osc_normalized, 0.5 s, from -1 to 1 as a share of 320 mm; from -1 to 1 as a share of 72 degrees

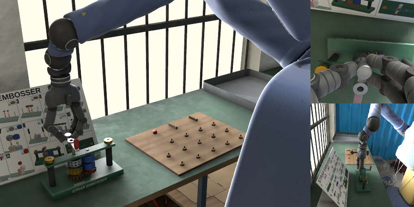R 738 246 990, -1 0 -100, -7 -100 0, 11, tips 0 -18 175, 15 15 177, -15 17 177. Camera -290 751 1581, 70 -60 -40, -65 -76 0

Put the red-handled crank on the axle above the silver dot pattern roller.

[0.005, -0.003, -0.072, 0.000, 0.038, 0.068, 1.00, 0.000, 0.000, 0.000, 0.000, 0.000, 0.000, 0.000, 0.000, 0.000]
